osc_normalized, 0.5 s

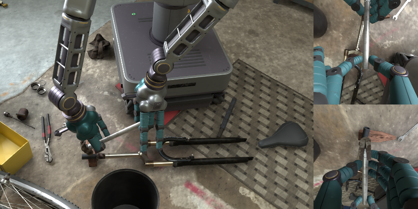R 518 -411 151, -6 32 -94, -99 -17 1, 16, tips 0 -25 232, 37 21 234, 0 20 234, -37 19 234. L 493 -229 215, 4 -21 -98, -99 -17 0, 17, tips 0 24 232, 37 -143 224, 0 -22 235, -37 -138 227. Camera 1372 -420 1402, -62 18 -76, 20 98 7

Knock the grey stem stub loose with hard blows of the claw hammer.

[0.000, 0.000, 0.000, 0.000, 0.000, 0.000, 0.99, 0.000, 0.000, 0.000, 0.000, 0.000, 0.000, 0.000, 0.000, 0.000, 0.000, 0.000, 0.000, 0.000, 0.000, 0.000, 0.000, 0.000, 0.000, 0.74, 0.000, 0.043, -0.003, 0.000, -0.002, -0.005, 0.000, -0.045, -0.003, 0.000, 0.000, 0.000]
